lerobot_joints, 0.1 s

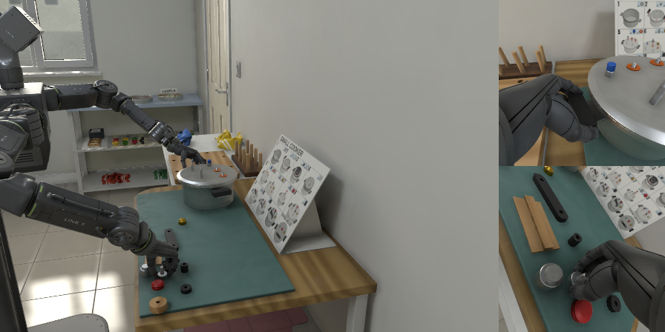R joints 92 105 -124 104 108 -26 -39, 353 -489 22, 0 1 -100, 94 35 0, 21, tips 13 22 105, 20 55 106, 5 55 105, -8 34 56, -18 33 50. L joints 90 35 -118 89 44 -15 108, 610 53 90, 0 -64 -77, -100 -1 1, 60, tips 13 -10 104, 18 -82 105, 3 -83 105, -11 -79 102, -23 -79 90. Torso joints 712. Base. Camera 184 -1386 624, 40 86 -33, 91 -42 0
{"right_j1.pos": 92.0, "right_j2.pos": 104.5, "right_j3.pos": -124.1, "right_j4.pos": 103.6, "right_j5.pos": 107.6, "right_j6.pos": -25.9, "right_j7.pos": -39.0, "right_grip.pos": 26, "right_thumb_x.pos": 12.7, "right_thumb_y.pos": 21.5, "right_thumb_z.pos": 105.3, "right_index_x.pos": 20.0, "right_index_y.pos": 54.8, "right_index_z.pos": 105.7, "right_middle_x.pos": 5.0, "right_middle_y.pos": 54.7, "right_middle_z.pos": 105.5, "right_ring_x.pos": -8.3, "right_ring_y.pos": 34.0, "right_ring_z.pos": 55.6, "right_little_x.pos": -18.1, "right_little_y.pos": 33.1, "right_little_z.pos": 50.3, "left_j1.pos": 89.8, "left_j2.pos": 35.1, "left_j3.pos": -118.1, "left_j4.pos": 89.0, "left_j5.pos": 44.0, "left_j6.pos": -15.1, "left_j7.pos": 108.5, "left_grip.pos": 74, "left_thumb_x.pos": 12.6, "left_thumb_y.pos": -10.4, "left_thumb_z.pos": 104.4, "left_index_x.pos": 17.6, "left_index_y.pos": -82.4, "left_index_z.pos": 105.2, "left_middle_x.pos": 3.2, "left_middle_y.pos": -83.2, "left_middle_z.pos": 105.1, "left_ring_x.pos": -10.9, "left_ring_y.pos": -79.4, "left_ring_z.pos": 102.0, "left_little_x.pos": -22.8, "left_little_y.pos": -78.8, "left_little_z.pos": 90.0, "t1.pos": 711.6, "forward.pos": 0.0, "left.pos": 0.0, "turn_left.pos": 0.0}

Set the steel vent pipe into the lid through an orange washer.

{"right_j1.pos": 92.1, "right_j2.pos": 104.4, "right_j3.pos": -124.4, "right_j4.pos": 103.5, "right_j5.pos": 107.9, "right_j6.pos": -25.5, "right_j7.pos": -39.3, "right_grip.pos": 7, "right_thumb_x.pos": 12.7, "right_thumb_y.pos": 29.5, "right_thumb_z.pos": 103.3, "right_index_x.pos": 20.0, "right_index_y.pos": 51.8, "right_index_z.pos": 104.7, "right_middle_x.pos": 5.0, "right_middle_y.pos": 52.7, "right_middle_z.pos": 104.5, "right_ring_x.pos": -9.1, "right_ring_y.pos": 34.1, "right_ring_z.pos": 55.3, "right_little_x.pos": -18.1, "right_little_y.pos": 33.1, "right_little_z.pos": 49.3, "left_j1.pos": 89.8, "left_j2.pos": 35.1, "left_j3.pos": -118.0, "left_j4.pos": 89.1, "left_j5.pos": 43.9, "left_j6.pos": -15.2, "left_j7.pos": 108.5, "left_grip.pos": 56, "left_thumb_x.pos": 12.6, "left_thumb_y.pos": -15.4, "left_thumb_z.pos": 104.4, "left_index_x.pos": 17.6, "left_index_y.pos": -78.3, "left_index_z.pos": 106.2, "left_middle_x.pos": 3.2, "left_middle_y.pos": -84.2, "left_middle_z.pos": 105.0, "left_ring_x.pos": -10.8, "left_ring_y.pos": -78.5, "left_ring_z.pos": 102.1, "left_little_x.pos": -22.7, "left_little_y.pos": -78.9, "left_little_z.pos": 89.9, "t1.pos": 711.5, "forward.pos": 0.0, "left.pos": 0.1, "turn_left.pos": 0.0}
